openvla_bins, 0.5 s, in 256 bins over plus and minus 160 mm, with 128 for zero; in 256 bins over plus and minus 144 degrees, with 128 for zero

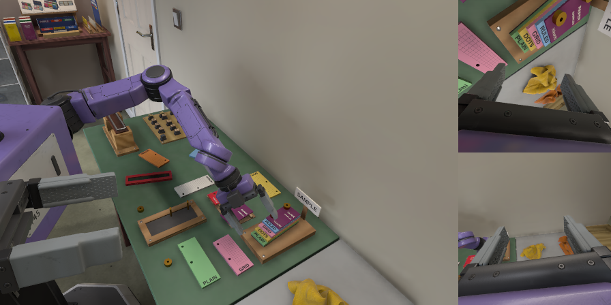R -121 58 287, 93 -11 34, 36 38 -85, 94. L 71 180 770, 53 82 23, 84 -46 -29, 94. Base. Camera 708, 4 -81 -59

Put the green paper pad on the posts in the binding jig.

128 128 128 128 128 128 255 54 148 128 131 102 134 255 128 128 128
